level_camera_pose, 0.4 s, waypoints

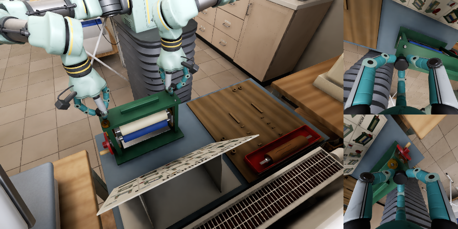R -232 400 371, 1 100 1, -66 0 75, 28, tips 0 -23 145, 19 11 145, -19 11 145. L -5 400 482, 0 100 0, -26 0 -96, 28, tips 0 22 145, 18 -9 144, -22 -10 146. Base. Camera 1369, -2 75 66, 100 2 0
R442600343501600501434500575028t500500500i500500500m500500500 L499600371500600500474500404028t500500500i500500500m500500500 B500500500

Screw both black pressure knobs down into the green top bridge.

R442600343500600501533499594013t500512494i484491491m517489491 L499600371500600500403500475013t500488495i487506493m520507491
